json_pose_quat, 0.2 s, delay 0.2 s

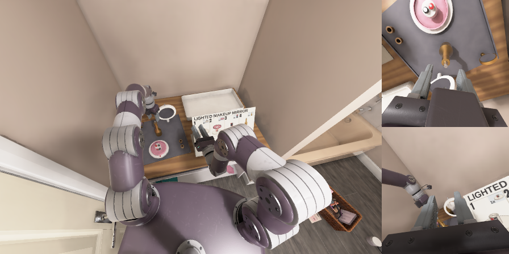R 440 32 330, 86 50 9, 50 -77 -39, 36. L 574 330 203, 0 0 -100, 28 96 0, 50. Base. Camera 16 11 933, 57 7 -81, 13 -99 0
{"right": {"position": [0.440, 0.032, 0.330], "rotation": [0.333, -0.673, -0.043, -0.659], "gripper": 0.036}, "left": {"position": [0.574, 0.330, 0.203], "rotation": [0.002, 0.141, 0.990, -0.001], "gripper": 0.050}, "base": [0.000, 0.000, 0.000]}

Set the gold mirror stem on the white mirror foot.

{"left": {"position": [0.573, 0.331, 0.196], "rotation": [0.001, 0.141, 0.990, -0.002]}}
